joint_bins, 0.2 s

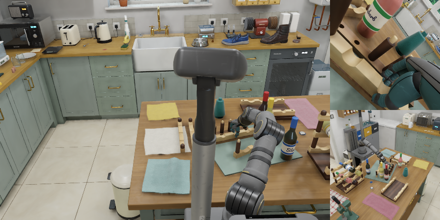R joints 37 54 33 69 -8 30 -33, 649 -115 41, 2 -1 -100, 97 25 2, 19, tips 13 22 104, 20 54 105, 6 54 105. Torso joints 579. Base. Camera -539 232 908, 86 2 -51, 0 -100 -4

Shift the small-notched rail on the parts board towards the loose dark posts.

128 128 128 128 128 128 128 68 128 125 128 128 129 128 128 129 128 128 128 128 128
